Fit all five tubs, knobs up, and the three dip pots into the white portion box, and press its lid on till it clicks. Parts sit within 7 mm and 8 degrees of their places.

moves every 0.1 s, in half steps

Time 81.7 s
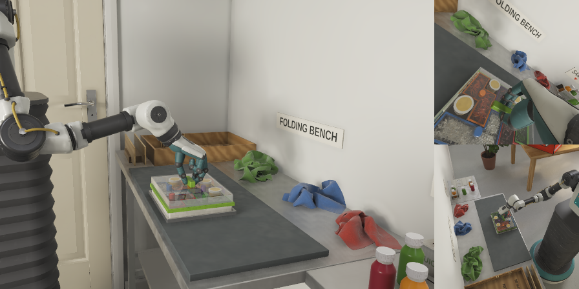C512 R485582515502600506595497530011t515531624i525555626m507557625r490543556l478542551e388546474

R497522501
R497526501
R497530501
R497532501
R497534501
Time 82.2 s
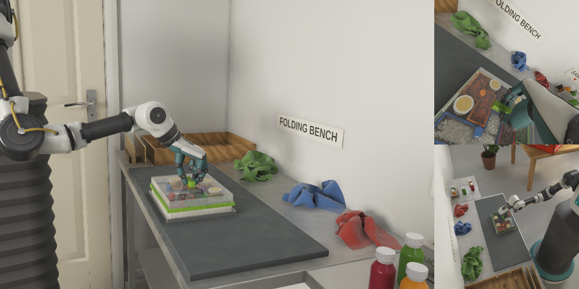C512 R485583516503600506595496530011t515530624i525555626m507556625r490543556l478542551e388546475

hold
hold
R497536501
R497540501
R496542500
R496544500
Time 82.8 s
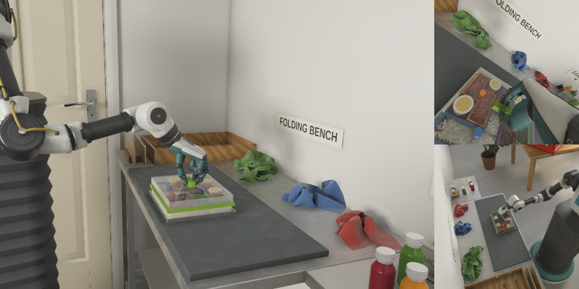C512 R485583516502600506595496530011t514530624i524554625m507556624r490543556l478542551e389546476

hold
R496546500
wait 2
R496524500
R496506500
R496494500
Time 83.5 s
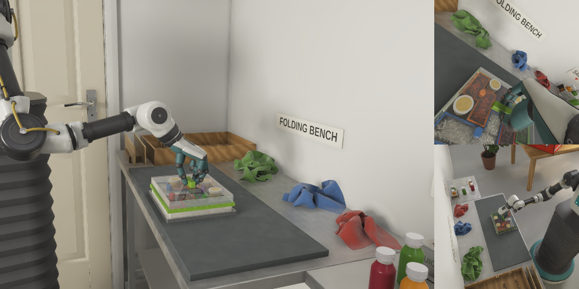C512 R485583516501600506595497530011t514529624i524554625m507555624r490543556l478542551e389546475

R495488502
R495488502
R497488503m499491495
hold
hold
